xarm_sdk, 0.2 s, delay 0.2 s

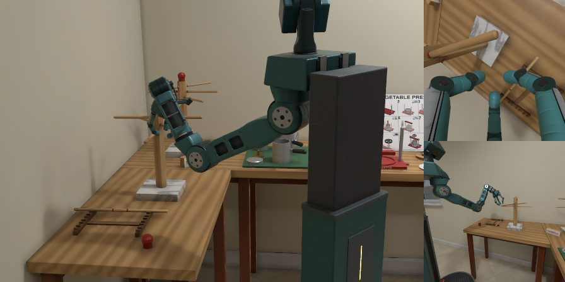R 641 57 310, 37 -17 -91, -58 73 -37, 32, tips 0 -24 152, 21 12 152, -21 12 152. Base. Camera -895 1085 778, 75 -61 -27, -64 -77 -3
arm.set_servo_cartesian([640.5, 56.5, 309.8, -157.8, 9.6, -137.5])
arm.set_gripper_position(183)
arm.move_thumb(0.0, -24.4, 152.2)
arm.move_index(21.1, 12.2, 152.2)
arm.move_middle(-20.7, 11.9, 152.1)
base.move(0.0, 0.0, 0.0)

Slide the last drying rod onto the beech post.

arm.set_servo_cartesian([620.8, 111.0, 225.0, -162.9, 9.9, -139.2])
arm.set_gripper_position(184)
arm.move_thumb(0.0, -24.7, 152.4)
arm.move_index(20.7, 12.6, 152.2)
arm.move_middle(-20.8, 11.9, 152.1)
